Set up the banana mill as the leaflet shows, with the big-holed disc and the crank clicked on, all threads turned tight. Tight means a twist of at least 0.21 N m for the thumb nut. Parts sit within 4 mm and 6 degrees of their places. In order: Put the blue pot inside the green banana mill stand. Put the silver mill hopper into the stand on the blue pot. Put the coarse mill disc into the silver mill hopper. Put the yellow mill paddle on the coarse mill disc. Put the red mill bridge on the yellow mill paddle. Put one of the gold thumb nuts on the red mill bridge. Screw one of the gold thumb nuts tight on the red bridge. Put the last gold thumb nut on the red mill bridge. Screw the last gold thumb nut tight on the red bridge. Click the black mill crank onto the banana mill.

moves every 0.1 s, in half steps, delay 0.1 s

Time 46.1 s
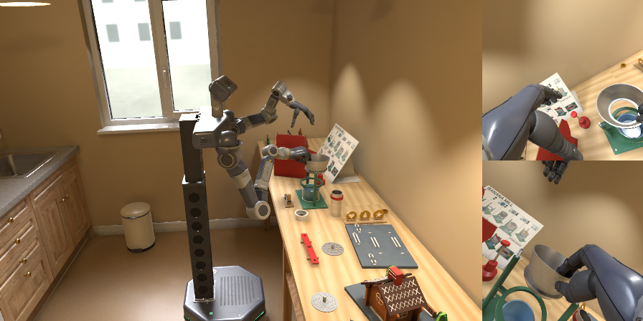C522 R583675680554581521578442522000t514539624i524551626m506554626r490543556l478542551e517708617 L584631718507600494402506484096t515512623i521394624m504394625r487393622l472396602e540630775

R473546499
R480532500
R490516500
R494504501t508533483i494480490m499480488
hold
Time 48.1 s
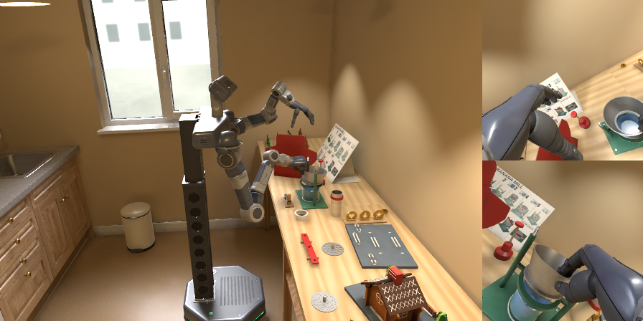C522 R581690680544587520585452523000t515539624i523551626m507553626r490543556l478542551e505712617 L584631718507600495402506484096t515512623i521394624m504394625r487393622l472396602e540630775

R488518496507500485500
R488518496508500483500
R488516496507500485500
R488512496505500486500
R492506497
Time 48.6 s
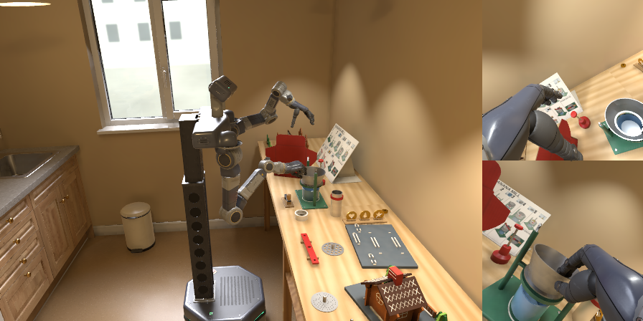C522 R579694680554581524578441520000t515539624i523551626m507553626r490543556l478542551e483716623 L584631718507600494402506484096t515512623i521394624m504394625r487393622l472396602e540631775

hold
hold
Rt507525489i496484493m498485491
R498498499t502509497i499495498m499495497
Rt500499500i499501500m501500500
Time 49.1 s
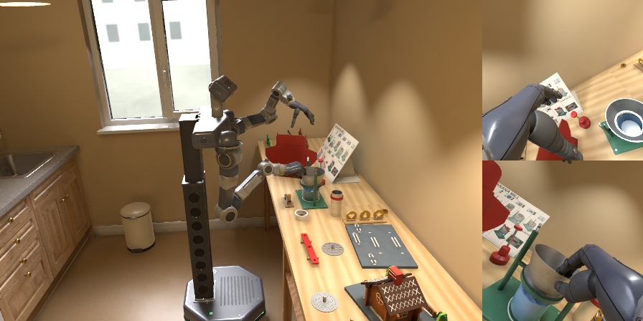C522 R579694680556579525577440520000t515538624i526551626m506554626r490543556l478542551e477715626 L584631718507600494402506484096t515512623i521394624m504394625r487393622l472396602e540631775

R497498500t500498500i498502500m501502500
Rt500497500i499503500m500503500
Rt500497499i499504499m500504499
R498498499t500488500i499514499m500512499r500500503l500498504
Rt500488500i500515500m500512499r500499504l500499503
